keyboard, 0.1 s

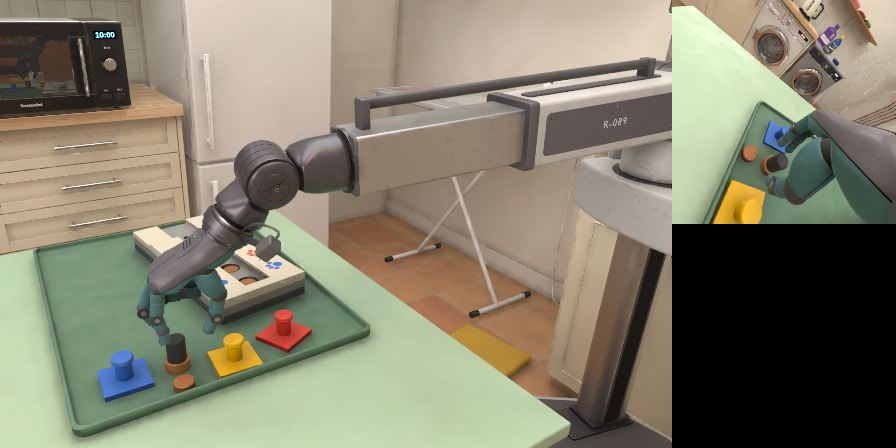R -187 394 585, -3 100 9, -95 0 -31, 41, tips 15 20 122, 23 75 123, 6 76 123, -8 31 79, -18 32 70. Camera 470, 1 38 92, 100 -2 0

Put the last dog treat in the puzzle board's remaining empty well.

> f3 s9 q3 x1
